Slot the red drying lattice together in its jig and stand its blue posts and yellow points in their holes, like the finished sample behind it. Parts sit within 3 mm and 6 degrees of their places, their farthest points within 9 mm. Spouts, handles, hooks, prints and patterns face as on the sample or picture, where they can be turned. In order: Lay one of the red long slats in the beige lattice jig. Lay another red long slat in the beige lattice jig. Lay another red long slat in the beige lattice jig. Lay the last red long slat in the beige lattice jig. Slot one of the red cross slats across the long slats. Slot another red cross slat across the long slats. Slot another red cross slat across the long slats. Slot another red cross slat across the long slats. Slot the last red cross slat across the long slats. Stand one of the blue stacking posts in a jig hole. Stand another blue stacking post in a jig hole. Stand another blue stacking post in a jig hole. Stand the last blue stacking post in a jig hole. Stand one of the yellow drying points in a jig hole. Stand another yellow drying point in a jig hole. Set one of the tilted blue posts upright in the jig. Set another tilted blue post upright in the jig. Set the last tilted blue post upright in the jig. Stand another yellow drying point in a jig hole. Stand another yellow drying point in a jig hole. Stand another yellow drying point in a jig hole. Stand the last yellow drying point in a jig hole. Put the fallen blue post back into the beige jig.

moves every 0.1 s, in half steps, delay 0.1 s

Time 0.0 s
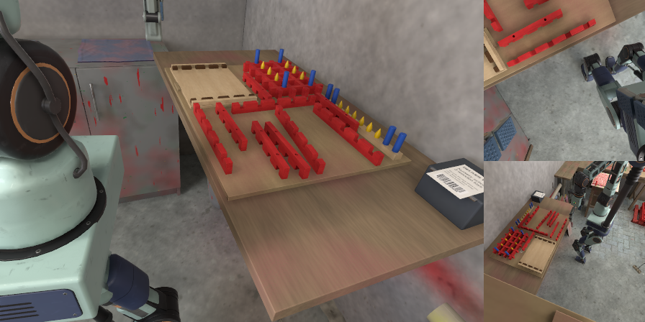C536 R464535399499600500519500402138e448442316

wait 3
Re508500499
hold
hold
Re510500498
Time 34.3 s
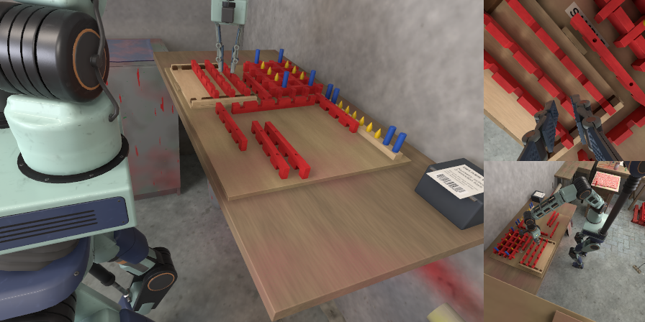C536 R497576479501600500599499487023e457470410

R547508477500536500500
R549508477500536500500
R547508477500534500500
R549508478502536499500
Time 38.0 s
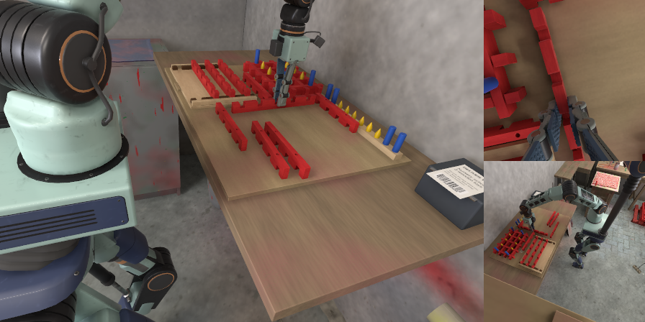C536 R538589460500600501540500408013e474480413

R500432500498500501500
R498412501
R493404503500496500500
R472430510500482500500
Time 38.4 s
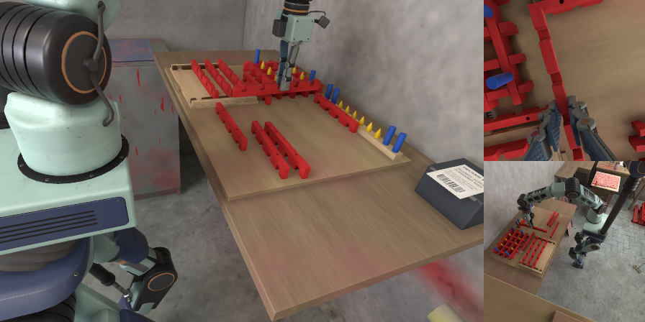C536 R538575460500600500540500408013e471475410

R452462519498470501500
R440492522498464501500
R440506522500464500500
R440512522500464500500
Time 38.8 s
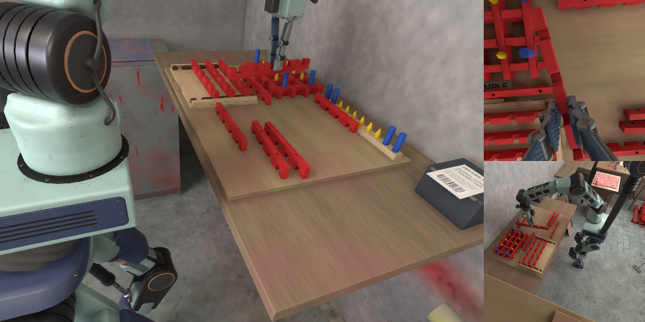C536 R529565463500600500557500418013e466470407

R440514522498464501500
R438514523499462503500
R441512524501462502500
R440514522500464500500e472494501
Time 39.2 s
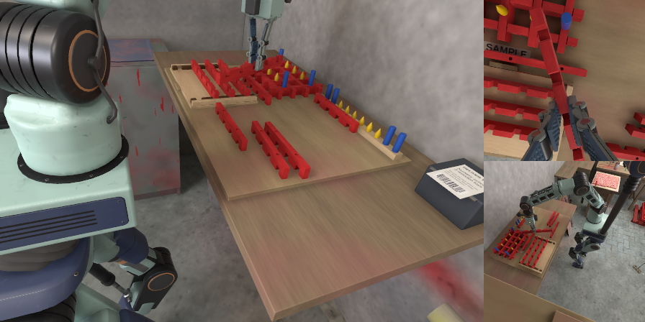C536 R515568468500600500577500437013e461467406

R440514522500464500500e473496503
R440514522500464500500
R442512521500464500500
R442512521500464500500
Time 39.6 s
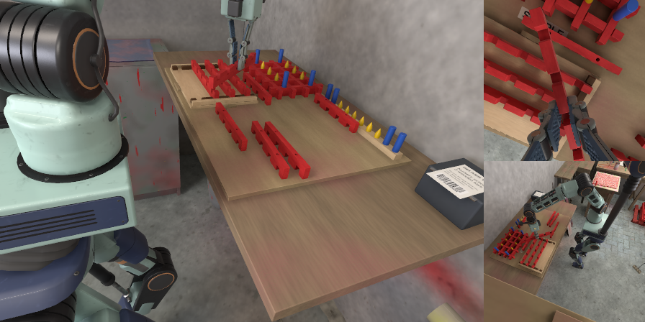C536 R502571473500600500592500461013e456466406

R438514523501462502500
R441514524501462502500
R441512524500464500500
R440512522500464500500
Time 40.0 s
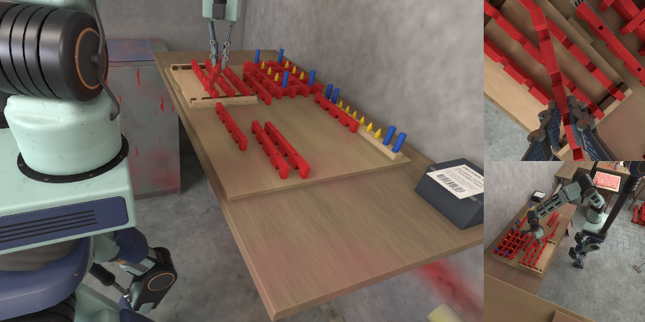C536 R489574477500600500599500488013e452466407

R440514522500464500500
R440514522500464500500
R442514521500464500500
R447516519500468500500
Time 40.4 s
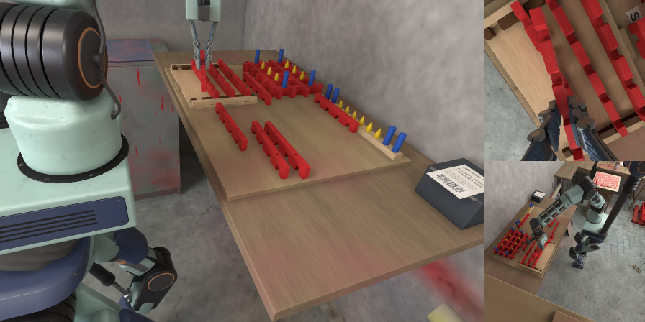C536 R476577482500600500599500515013e449467408

R457516517500474500500
R468516512501482502500
R481516506501488502500
R493514503
